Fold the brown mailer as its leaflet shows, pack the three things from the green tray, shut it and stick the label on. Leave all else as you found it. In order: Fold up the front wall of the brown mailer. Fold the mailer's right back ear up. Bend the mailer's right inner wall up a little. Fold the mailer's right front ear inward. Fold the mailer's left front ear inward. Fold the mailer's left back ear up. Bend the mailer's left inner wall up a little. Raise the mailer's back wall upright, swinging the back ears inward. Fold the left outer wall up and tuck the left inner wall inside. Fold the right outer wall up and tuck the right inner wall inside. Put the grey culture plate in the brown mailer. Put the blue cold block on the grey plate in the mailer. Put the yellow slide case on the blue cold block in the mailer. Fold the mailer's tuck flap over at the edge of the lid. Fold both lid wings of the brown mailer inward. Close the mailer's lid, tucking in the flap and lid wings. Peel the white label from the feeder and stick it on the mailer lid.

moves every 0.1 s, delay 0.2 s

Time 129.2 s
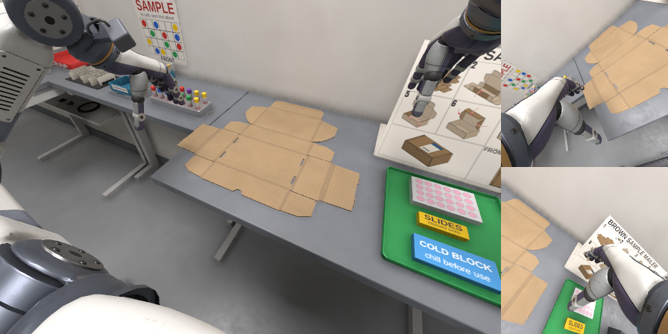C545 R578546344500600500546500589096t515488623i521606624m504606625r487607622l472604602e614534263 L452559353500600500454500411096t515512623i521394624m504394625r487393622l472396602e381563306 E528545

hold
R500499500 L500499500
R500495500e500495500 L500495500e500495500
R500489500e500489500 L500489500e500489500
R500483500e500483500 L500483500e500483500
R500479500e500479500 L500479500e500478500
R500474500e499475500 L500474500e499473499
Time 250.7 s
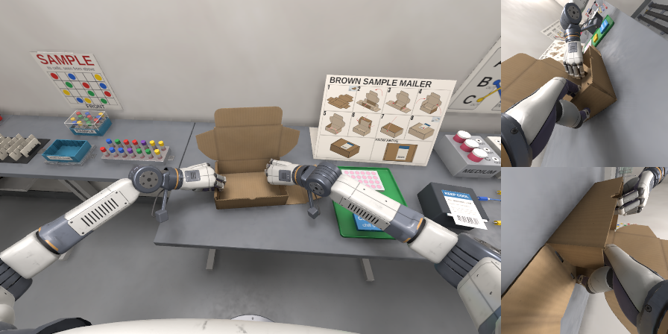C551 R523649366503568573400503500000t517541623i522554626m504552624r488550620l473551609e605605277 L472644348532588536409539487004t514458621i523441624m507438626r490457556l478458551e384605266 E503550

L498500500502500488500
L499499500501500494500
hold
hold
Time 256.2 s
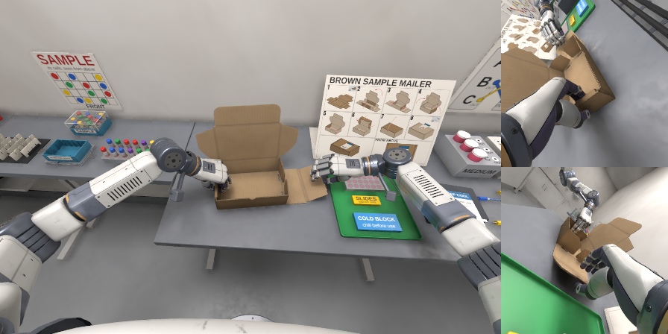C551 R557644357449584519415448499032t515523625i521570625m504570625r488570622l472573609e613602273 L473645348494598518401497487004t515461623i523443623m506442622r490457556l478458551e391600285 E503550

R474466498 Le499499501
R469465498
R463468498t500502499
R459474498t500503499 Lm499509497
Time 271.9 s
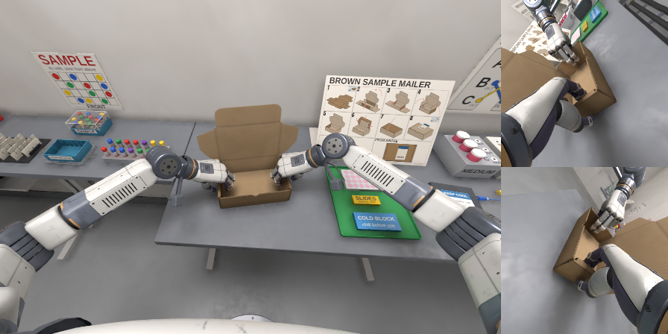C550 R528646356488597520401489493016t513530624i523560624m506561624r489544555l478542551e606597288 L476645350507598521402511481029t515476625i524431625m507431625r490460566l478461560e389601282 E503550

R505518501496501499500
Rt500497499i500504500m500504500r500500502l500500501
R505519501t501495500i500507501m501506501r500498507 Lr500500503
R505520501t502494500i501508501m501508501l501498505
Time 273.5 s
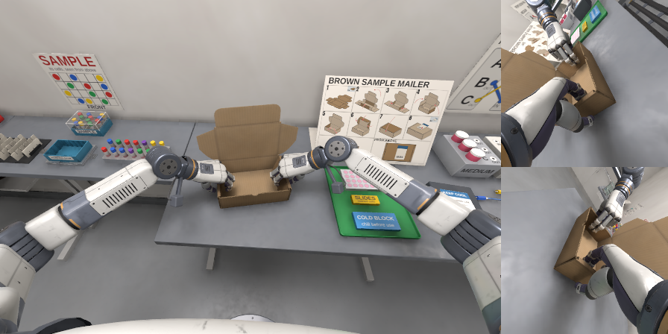C550 R529646357487596524401488494030t515524625i524569626m506569625r490538565l479539560e607596286 L475645350507598521402511481029t515476625i524431625m507431625r490460566l478461560e389601283 E503550

R497507501500499496500m500499500r499504511
R497504500501500496500
R496501500502500496500r500504509
R496501500502499493500t500502500i500498500m500497500r500501498
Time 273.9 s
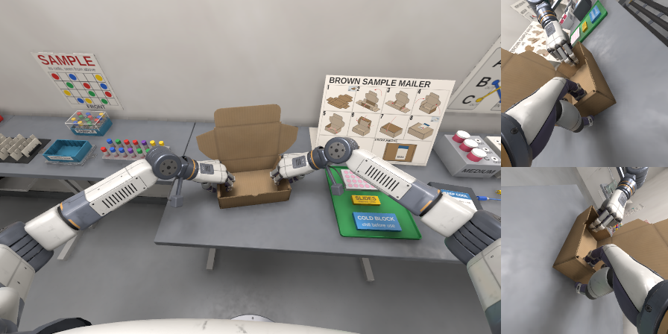C550 R529645356490595528401491494030t515525625i524569626m506569626r490539572l479539560e608595285 L476645349507598521402511481029t515476625i524431625m507431625r490460565l478461560e389601282 E503550

R496503500501499487500r500501495
R496505501500499482500t500503499i500497499m500498499r500499492
R496505501500500480500t500507499i499496499m500498499r500499494l500500499 Lr499499505
R497504501501500484500t500501500i500498500m500499500r500500498l500501500
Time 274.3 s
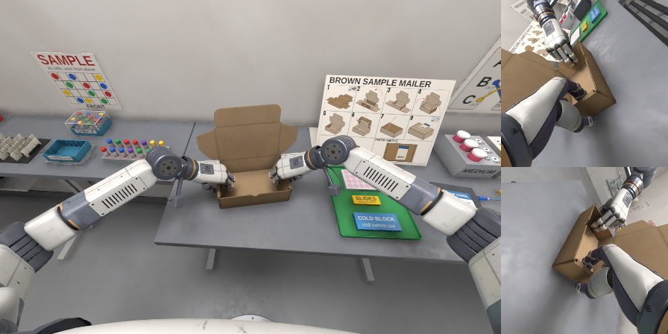C550 R528645356501595531400503493026t515526625i524568626m506567626r490541571l479539560e607593288 L476645348507598521402511481029t515476625i524431625m507431625r490460564l478461560e389601281 E503550

R499503501501500491500r500500498l500501500
Rl500500501 Lr500499506
Ri500499500
Rt500505500m500495500
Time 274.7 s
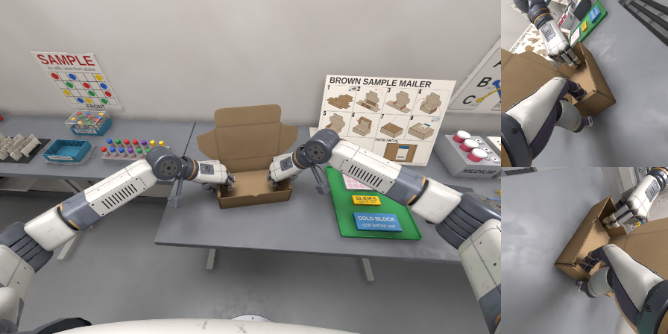C550 R528645356518593533402521493023t515529624i524566626m506566625r490541567l479540559e604591292 L476645348507598521402511481029t515476625i524431625m507431625r489460565l478461560e389601281 E503550

hold
Rt500505500m500495500
Rt500505500m500500499
Rt500505498i500496499m500496498l500500499 Lr500500506
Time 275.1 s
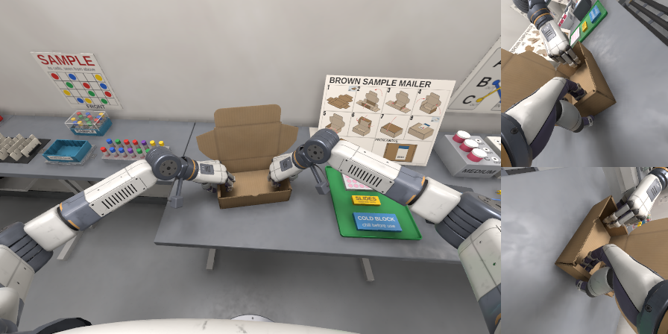C550 R528645356518593532402521493017t515532625i524565626m506563626r490540566l479539560e604591292 L476645348507598521402511481029t515476625i524431625m507431625r490460565l478461560e389601281 E503550

Rt501516494i499490497m500491496r500500498l500500498
Rt503526489i498485495m499485494r500500497l501500497
Rt503528487i498487495m499486494
R498500501499500504500i499491497r500500497l501501497
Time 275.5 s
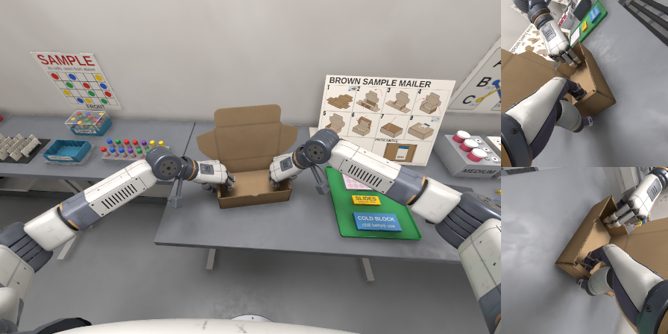C550 R529646356518593532402521493009t515536623i523560624m506560624r490540565l479539559e604591292 L476645348507598521402511481029t515476625i524431625m507431625r490460565l478461560e389601281 E503550

R500500502499500511500t503526488r500500497 Lr501499507
R502500502498500517500l500500498
R502499502499500520500r500500497l500500498
R502499502499500520500l500500498
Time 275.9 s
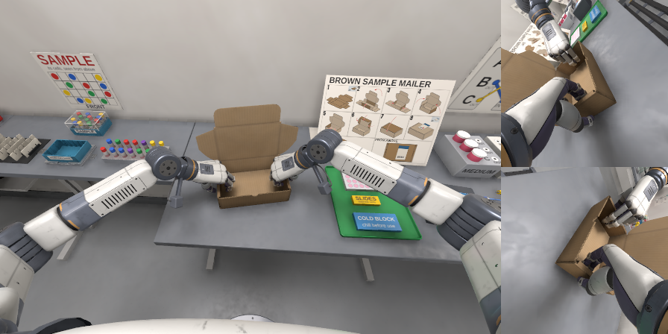C550 R529646356510594531401512493004t515538623i523557624m505557624r491540561l479540555e607593289 L476645348507598521402511481029t515476625i524431625m507431625r491460565l478461560e389601281 E503550

R503500502499500520500
R503500502498500519500t504524489m500488494r499501497l500501498 Lr499499507
R503500502498500519500e503512485
R503500502499500520500
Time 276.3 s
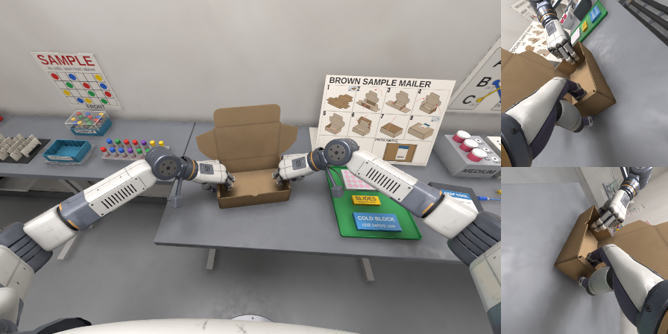C550 R530645356485594530401486493004t515539622i524557624m506559625r491540559l479540553e609598282 L476645349507598521402511481029t515476625i524431625m507431625r491460565l478461560e388601281 E503550

R503501502499501520500i498491496m499486492r500501498l500501499 Lr499499507
R503501502499501520500
R503501502498500519500t504521491i498490496m498484491r500502499l500501499
R503501502499500515500
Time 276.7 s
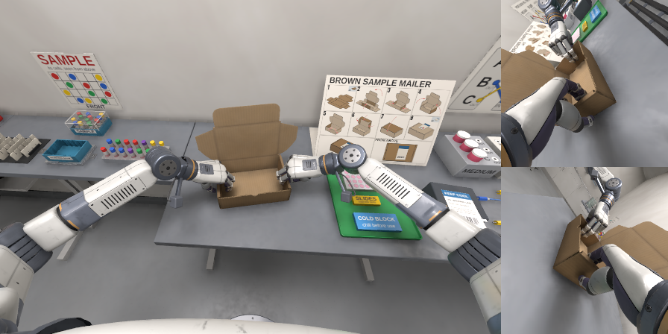C550 R530645356461588528408461494004t514541622i524558624m507561626r490541556l478541552e609604276 L475645349507598521402511481029t515476625i524431625m507431625r490460565l478461560e388601281 E503550

R502501502499500509500
R501500502
Rt507521491m500482490
hold
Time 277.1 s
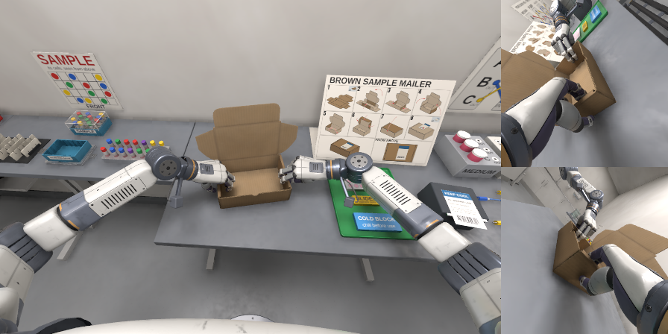C550 R530645356448581527415447495005t512540622i523558624m505561626r490543556l478542551e606607274 L476645348507597521402511481029t515476625i524431625m507431625r490460566l478461560e389601281 E503550

hold
hold
R499499500500499497500
R498500501498498491500
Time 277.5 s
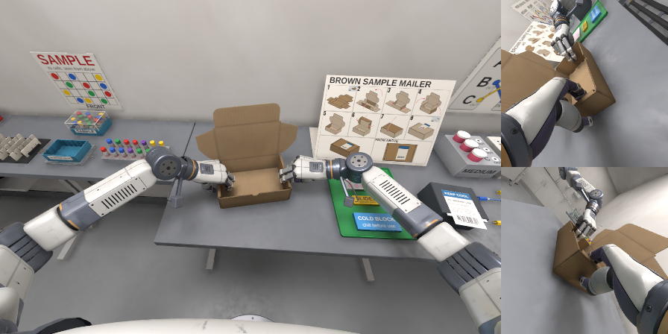C550 R530645356448581527415447495005t513540622i524558624m507561626r490543556l478542551e607607274 L476645348507598521402511481029t515476625i524431625m507431625r490460566l478461560e389601281 E503550

R497500501497497487500t508521491m498482489
R496501501497497486500e504482516
R495502501497498486500
R495503501495498486500
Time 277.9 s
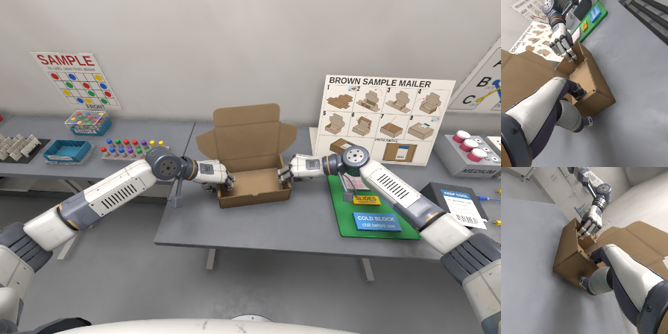C550 R530645356461589524408462494004t514540622i523558624m506560625r490543556l478542551e608602279 L476645349507598521402511481029t515476625i524431625m507431625r490460566l478461560e389601281 E503550

R494503501494498486500 Lr500500506
R493505501495499485500m499484491
R493509501496499483500t507525489i498489496m499483491
R494513500498500481500
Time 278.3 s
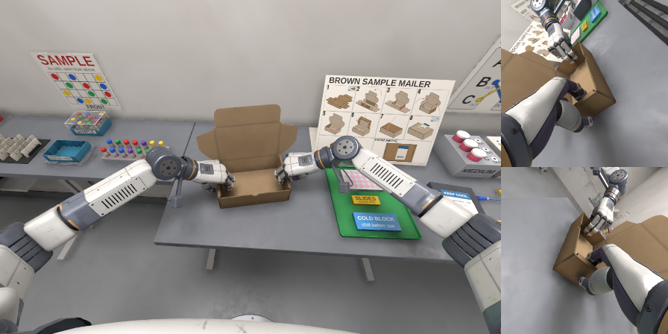C550 R529645357479596519402479494004t515539623i523557624m506559625r490542554l478542551e607596286 L475645349507598521402511481029t515476625i524431625m507431625r490460566l478461560e388601281 E503550

R496516500499500484500
R498518500499500489500i498491497m500486493 Lr500499505
R499519501498500494500t504528487i498491496m500488495
R499520500t504526489i498492497m500490496
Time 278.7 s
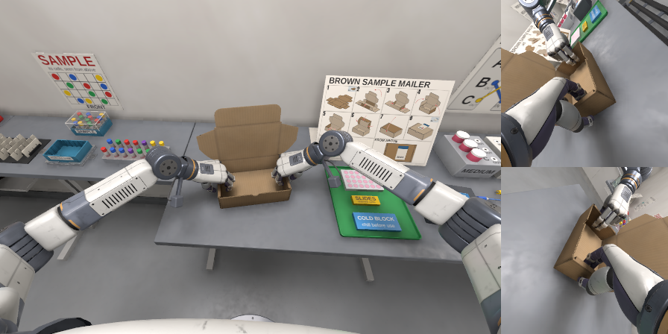C550 R529646357498598519400499493003t515537623i523555623m505556623r490543555l478542551e605592291 L476645349507598521402511481029t515476625i524431625m507431625r490460567l478461560e389601282 E503550

R500520500t503523491i499494498m500491497 Lr500500504
Rt502516494i500496499m500494498
Rt501506498i500499499m500498499 Lr500500503
R500520500497500500500t500500499i500501500m499501500r500500501
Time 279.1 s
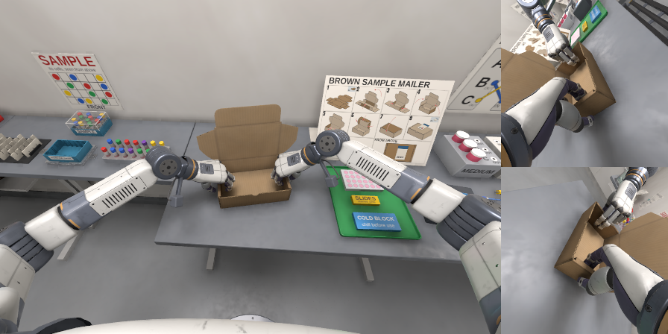C550 R529646357500598520400501494004t514536624i523555624m507556623r490543555l478542551e605592292 L476645349507598521402511481029t515476625i524431625m507431625r490460567l478461560e389601282 E503550

Rt500498500i500503500m499503500r500500501
R502518500497500500500t500501499i500502500m500502500
R502517500497500500500t501500499i500503500m500503500
R503517500497500501500t501495500i500507501m500507501r500500503l500499501
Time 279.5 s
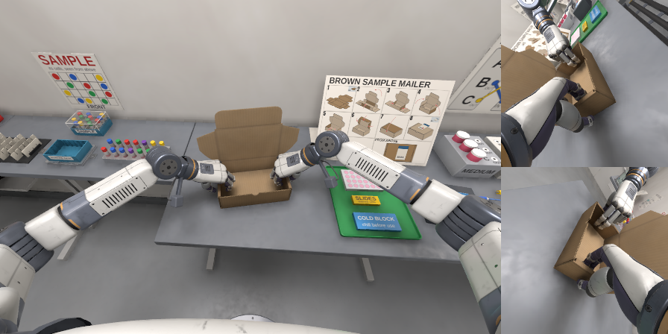C550 R528647357499598520400500493011t514532624i523557623m506558623r490543553l478542551e605592291 L476645349507598521402511481029t515476625i524431625m507431625r490460566l478461560e389601282 E503550

R503518500497500502500t501493500i501509501m500509501r500498509l500499503 Lr500500503
R504518500497500503500t501492501i501508502m500508502l501497504
R504520500496500503500t501496500i501505501r500498516l501498506
R505522500496500502500t500499500i500503501m500502501r500499516l501499503
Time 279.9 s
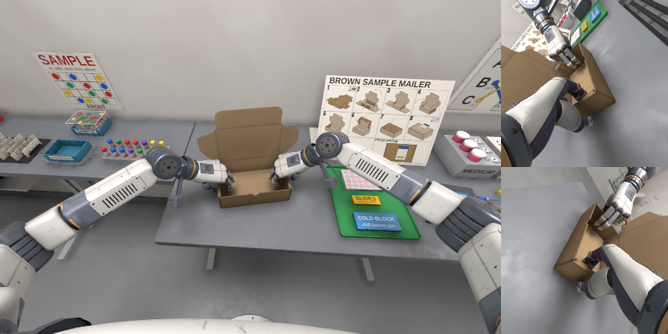C550 R528647357496598520400497493025t515525624i523565624m506566624r490542554l478541553e605593291 L476645349507598521402511481029t515476625i524431625m507431625r490460566l478461560e389601282 E503550

R504523500t500501500r499500516
Rm500501500r499501516l501500502
R503525501495500499500i500501500r499501515
Rr500502516
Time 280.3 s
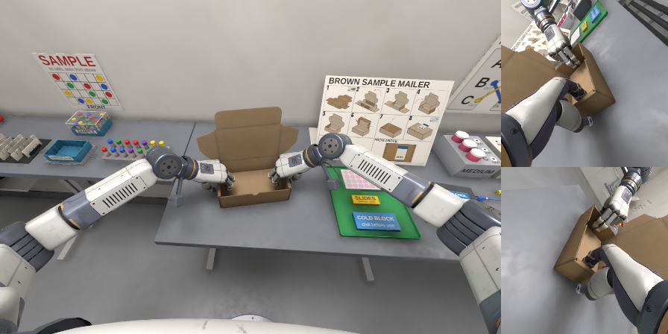C550 R528647358493597521400494493029t515524624i523568625m506568625r490540559l478539556e605594290 L476645350507598521402511481029t515476625i524431625m507431625r490460566l478461560e389601283 E503550

Rr500503517l500500502 Lr501501502
R503517501494500499500t500498500i500502500m500502500 L500503500t500502500i500498500m500497500
R503501501494500501500r499504517e501496502 L502486501498499500500
R501484502494500502500t500497500i500503500m500503500r499504516 L501468503499499501500t500504500i500496500m499496500
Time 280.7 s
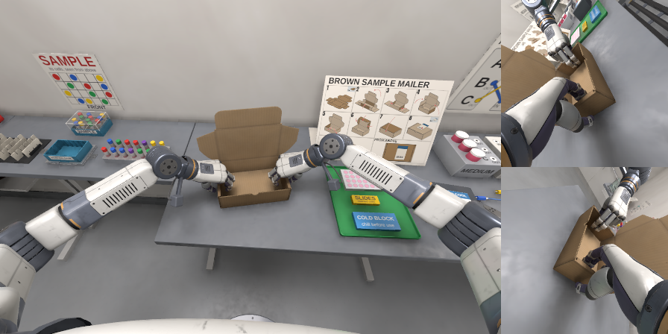C550 R528646357492597522400493493030t515524624i524569625m506569625r491539563l478539559e606594290 L475645349507598520402511481030t515476625i524431625m507431625r491460567l478461560e389601283 E503550

R500467502 L499452503499499502500r499499499
R505455501498500499500t500497500i500503500m500503500r500501503 L490451496499499503500t500504500i500496500m500496500
R513453499499501498500r500498493 L479457490499497502500r499499498
R525461500499502498500t500496500i500503500m500504500r500498491 L466466485499496502500t500504500i500496500m500496500
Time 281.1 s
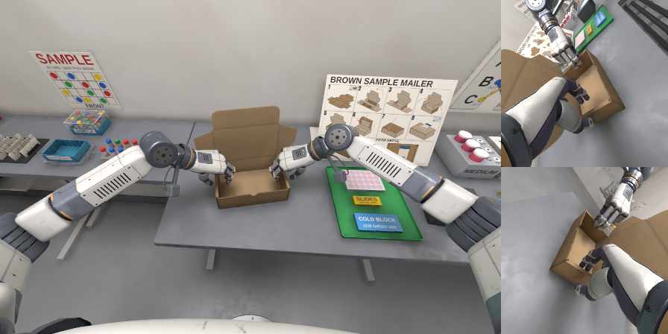C551 R529635356490598517401491493036t515522624i524572625m506572625r490543579l478539559e609589288 L475629347504598519402508480038t515479625i524427625m506427625r490460567l478461560e387595284 E503550

R539472502499503498500r500498492 L457473483499495502500
R550480504500504498500t500496500i500503500m500503500r500499496e525482484 L462482485500496501500
R555483503500504499500t500498500r500500498 L480492491
R545487502500503499500i500502500r500500498 L495498497
